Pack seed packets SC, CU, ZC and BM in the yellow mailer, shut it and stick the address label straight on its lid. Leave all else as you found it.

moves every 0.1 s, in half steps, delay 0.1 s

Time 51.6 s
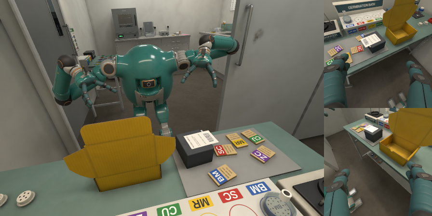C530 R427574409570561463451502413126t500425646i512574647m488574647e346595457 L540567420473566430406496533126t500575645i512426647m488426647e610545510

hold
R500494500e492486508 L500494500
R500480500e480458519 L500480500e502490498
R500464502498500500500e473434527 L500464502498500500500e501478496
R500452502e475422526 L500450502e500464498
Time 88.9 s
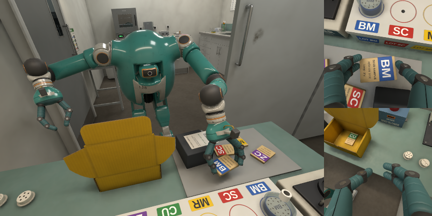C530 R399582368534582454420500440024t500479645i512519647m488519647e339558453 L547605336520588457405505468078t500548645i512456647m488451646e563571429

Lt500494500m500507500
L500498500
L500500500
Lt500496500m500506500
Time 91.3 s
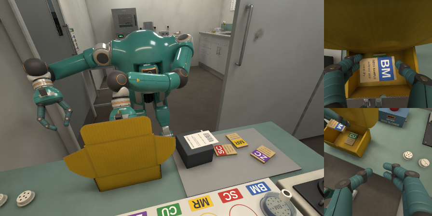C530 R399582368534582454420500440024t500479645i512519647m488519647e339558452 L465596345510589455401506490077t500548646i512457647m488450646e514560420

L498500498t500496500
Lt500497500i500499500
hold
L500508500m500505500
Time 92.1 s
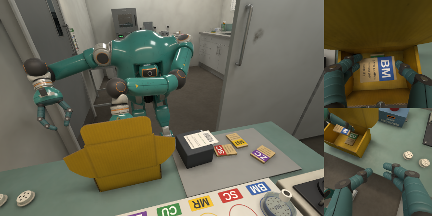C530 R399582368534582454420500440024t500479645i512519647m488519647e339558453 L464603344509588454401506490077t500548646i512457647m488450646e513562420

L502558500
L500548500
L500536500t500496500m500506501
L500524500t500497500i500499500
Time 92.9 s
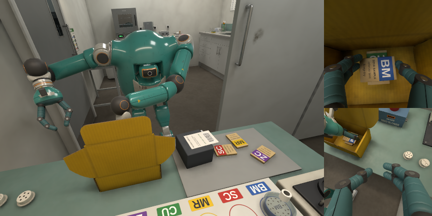C530 R399582368534582454420500440024t500479645i512519647m488519647e339558452 L464618344509588454401505490078t500548646i512457647m488450647e512569424

L500500500t500503500i500497500m500497500
Lt500504500i500495500m500496500
Lt500505500i500491500
Lm500499500
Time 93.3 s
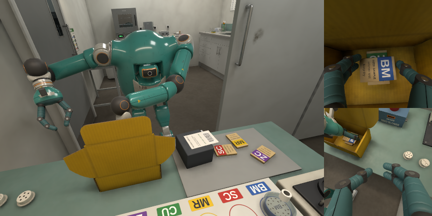C530 R399582368534582454420500440024t500479645i512519647m488519647e339558452 L464618344509588454401505490086t500552646i512452647m488446646e512569424

Lm500501500
hold
hold
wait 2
L500486500t500505500i500495500m500496500
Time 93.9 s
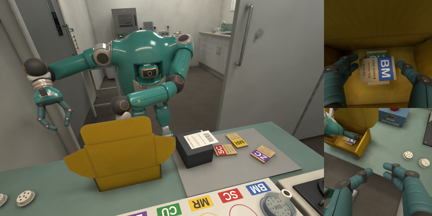C530 R399582368534582454420500440024t500479645i512519647m488519647e339558452 L464618344509588454401505490090t500554646i512448647m488446646e512569424

L500470502
L499448504e512480489
L502432508t500492500i500504500m500505500e517476486
L507416513500504500500t500486500i500511500m500512500e526478486
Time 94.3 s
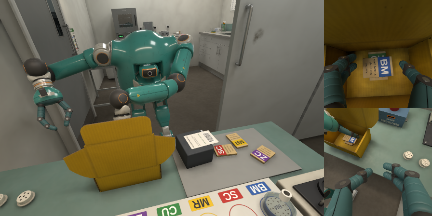C530 R399582368534582454420500440024t500479645i512519647m488519647e339558453 L464609345509588454401505491098t500558646i512443647m488443646e513567422

L520412518500510500500i500511500m500512500e542486486
L542430523498522500500t500502500i500499500m500501500e572506492
L564462531498530500500t500500501i500501500m500501500e597528501
L575482532498534502500t500501500i500504500m500503500e605534511
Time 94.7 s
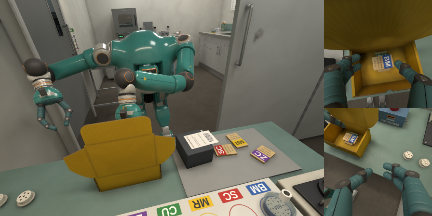C530 R398582368534582454420500440024t500479645i512519647m488519647e339558452 L470593349503588452400505502080t500549646i512451647m488452647e523565419

L576490530498536502500t500498499i500504499e605532520
L576492530496536501500t500497499i500504500e600526525
L574494530498536500500m500502500
L574492530498536500500t500493500i500505500m500506500
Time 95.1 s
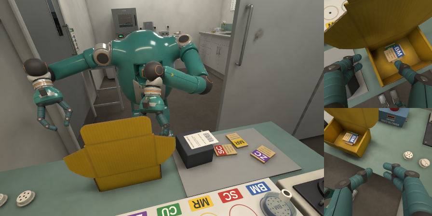C530 R399582368534582454420500440024t500479645i512519647m488519647e339558453 L487591356489587451404504529074t500547645i512455647m488456646e546572423

L576494528498536500500t500501500i500501500m500501500
L575494524496536501500t500500501m500499500
L573496523498536500500t500501500
L572500521498536500500i500499500
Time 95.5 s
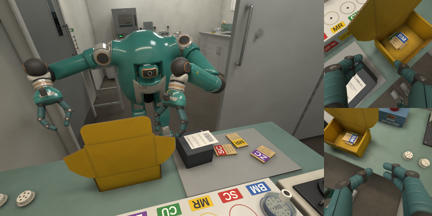C530 R399582368534582454420500440024t500479645i512519647m488519647e339558453 L505589363474586455418504557070t500545646i512457647m488457647e569575433

L571500517498536500500
L573504514498536500500
L572506511496536501500
L572508509496536501500
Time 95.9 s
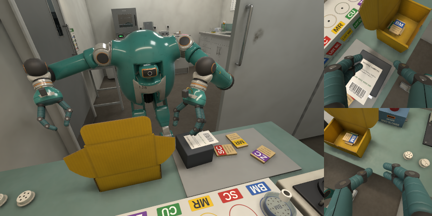C530 R399582368534582454420500440024t500479645i512519647m488519647e339558453 L518590366463585462434505575070t500544646i512457647m488457646e579575440

L571510505498536500500
L570512503498536500500
L570514501498536500500
L569516499496536501500
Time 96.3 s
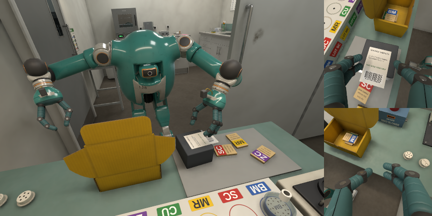C530 R399582368534582454420500440024t500479645i512519647m488519647e339558453 L535592368451583473459506591070t500544646i512457647m488457646e588573448

L569518497496536501500
L569518497498536498500
L567516497498536498500
L567516497496536501500
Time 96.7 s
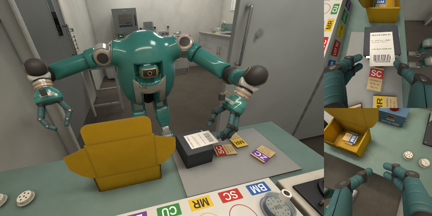C530 R399582368534582454420500440024t500479645i512519647m488519647e339558453 L549596367446582484482507598070t500544646i512457647m488457646e589570448

L565516496496534501500
L551514499498528498500
L535510500500520498500
L516504500
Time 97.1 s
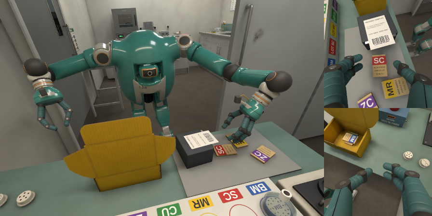C530 R399582368534582454420500440024t500479645i512519647m488519647e339558453 L561599367442581495505509599070t500544646i512457647m488457646e588565443

hold
hold
L496520499
L492542500500500498500
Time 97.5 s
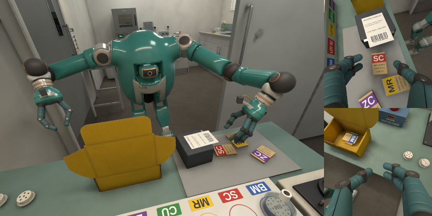C530 R399582368534582454420500440024t500479645i512519647m488519647e339558453 L562599367442582497507509599070t500544646i512457647m488457646e587564442

L488558501
L486560501
L490558500498498500500
L494548499
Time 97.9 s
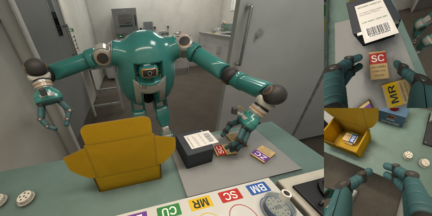C530 R399582368534582454420500440024t500479645i512519647m488519647e339558453 L559611367443582497507509599070t500544646i512457647m488457646e586569443

L496536501
L498526500t500496500i500504500m500504500
L500522500t500497500i500502500m500503500
L500520500t500497500i500503500m500503500
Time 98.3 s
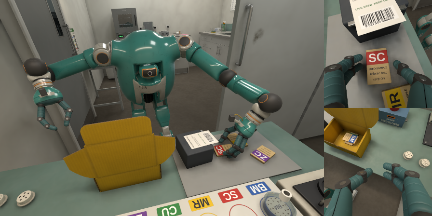C530 R399582368534582454420500440024t500479645i512519647m488519647e339558453 L559619367443582496507510599067t500543646i512458647m488458646e584573444

L500514500t500497500i500502500m500502500
L500514500500500498500t500494500i500504500m500504500
L500514498500500498500t500493500i500505500m500505500
Lt500492500i500505500m500505500
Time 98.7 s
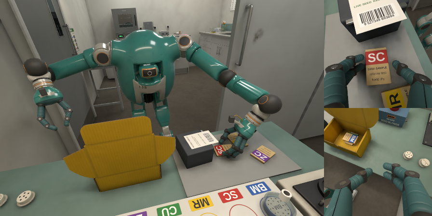C530 R398582368534582454420500440024t500479645i512519647m488519647e339558453 L559619367443582497507509599062t500541645i512461647m488462647e583573443

Lt500491500i500505500m500504500
Li500504499m500504499
Lt500490499i500503499m500504499
Li500502499
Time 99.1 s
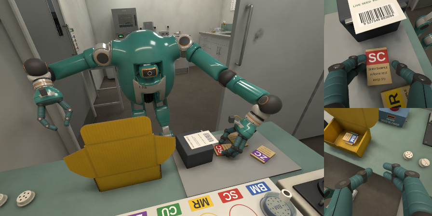C530 R398582368534582454420500440024t500479645i512519647m488519647e339558453 L559619368443582498507508599056t500540645i512467646m488466646e583573443

Li500502500m500503500
L501512496t500490499
hold
Li500501500m500503500
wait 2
L501508496t500490500
L501506496
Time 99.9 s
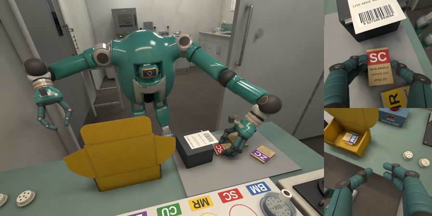C530 R398582368534582454420500440024t500479645i512519647m488519647e339558453 L559619368443582497507508599053t500538645i512469646m488468646e583573443

Li500501500m500503500
Lt500491499i500502500m500504500
hold
Lt500491499
Lt500491499i500501500
Lm500504499
L500504498
L500498498t500492499
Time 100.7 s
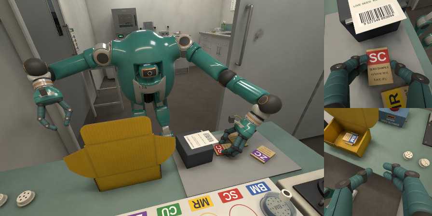C530 R399582368534582454420500440024t500479645i512519647m488519647e339558453 L559619368443582497507509599049t500536645i512472646m488468646e584573443

L502490498t500494499i500499500m500503499
L506474499t500496500m500504500
L510460500m500506500
L521444501
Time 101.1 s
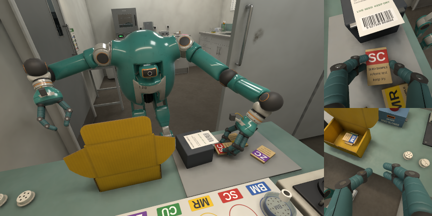C530 R399582368534582454420500440024t500479645i512519647m488519647e339558453 L560616367443582496507509599048t500534645i512471646m488466647e584572444

L527432502e522462499
L525436503
L519452504
L510474500
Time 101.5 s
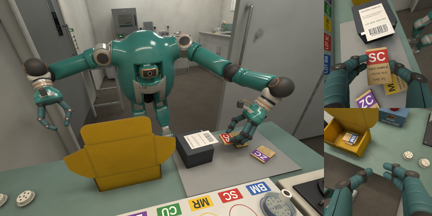C530 R399582368534582454420500440024t500479645i512519647m488519647e339558452 L565601368443582496507510599048t500534646i512471646m488467647e589564443

L504492499
hold
hold
L490496502500494500500
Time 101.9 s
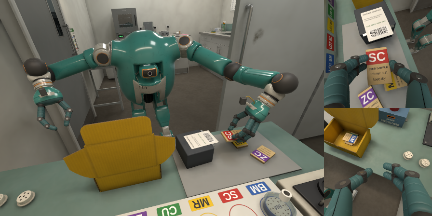C530 R399582368534582454420500440024t500479645i512519647m488519647e339558452 L566600368443582496507510599048t500534646i512471646m488467647e589564443

L481490506500486500500
L472480512500476500500
L462474515500468502500
L454472516500464502500
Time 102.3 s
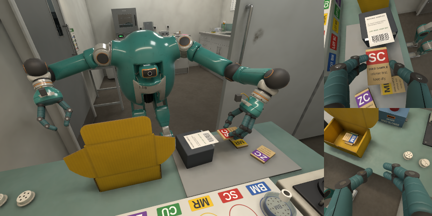C530 R399582368534582454420500440024t500479645i512519647m488519647e339558452 L561597369445583488493510599048t500534646i512471646m488467647e591566447

L454470516500464502500
L454470516500464502500
L454472514500464502500
L452474513500464502500
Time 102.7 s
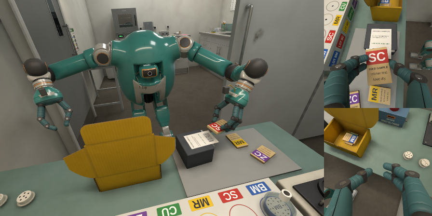C530 R399582368534582454420500440024t500479645i512519647m488519647e339558452 L551591372450582474467510594048t500534646i512471646m488467647e595570455

L449474511500464502500
L444478506500464502500
L437482502500464502500
L431488495500466502500
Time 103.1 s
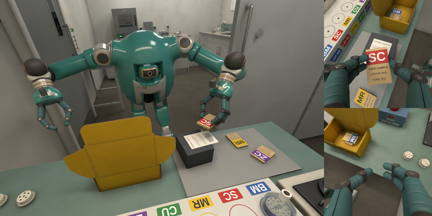C530 R399582368534582454420500440024t500479645i512519647m488519647e339558452 L539586374458582461442510581048t500534646i512471646m488467647e596571457

L428494489500464502500
L423498485500464502500
L418502480500464502500
L410508473500464500500
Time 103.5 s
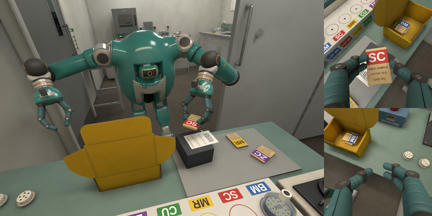C530 R399582368534582454420500440024t500479645i512519647m488519647e339558452 L521585371472582450421509560048t500534646i512471646m488467647e585573445

L407512468500464500500
L404516464500466502500
L403518462500466502500
L405520462500466500500
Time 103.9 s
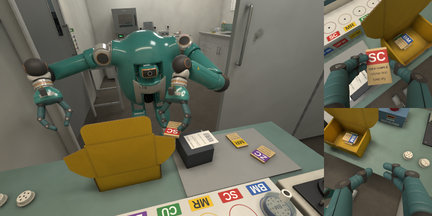C530 R399582368534582454420500441024t500479645i512519647m488519647e339558452 L503588364484582445409509540048t500534646i512471646m488467647e570575434

L405520460500468500500e393490454
L403520460500468502500e391484461
L403520460500468502500e384480469
L405522462500468500500e380476478
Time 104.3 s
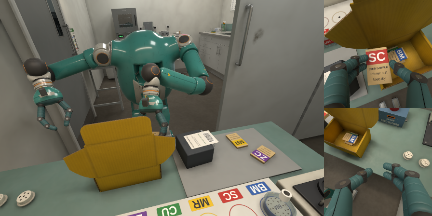C530 R399582368534582454420500441024t500479645i512519647m488519647e339558452 L482592355498582443402509516048t500534646i512471646m488467647e546573424

L410520463500470500500e382468485
L428516471500478500500
L452510478500484502500
L477506489
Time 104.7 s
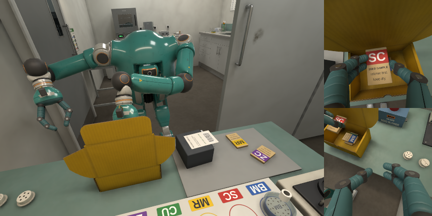C530 R398582368534582454420500441024t500479645i512519647m488519647e339558452 L465595348510582444401510496048t500534646i512471646m488467647e522567421

L493502497498498500500
hold
hold
L502522498
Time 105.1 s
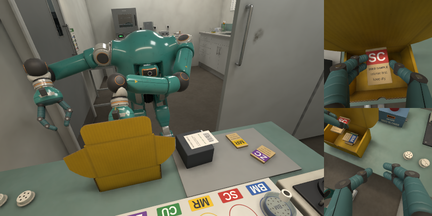C530 R399582368534582454420500440024t500479645i512519647m488519647e339558453 L463596347511582443401509494048t500534646i512471646m488467647e517565421

L502544498502500500500
L500560500
L500562500
L502556502
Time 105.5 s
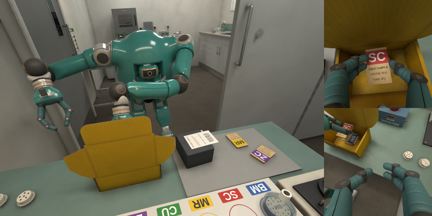C530 R399582368534582454420500440024t500479645i512519647m488519647e339558453 L463606347512582444401510494048t500534646i512471646m488467647e517569422

L500542500
L500530500
L498522500m500505499
L500512500t500499500m500502500
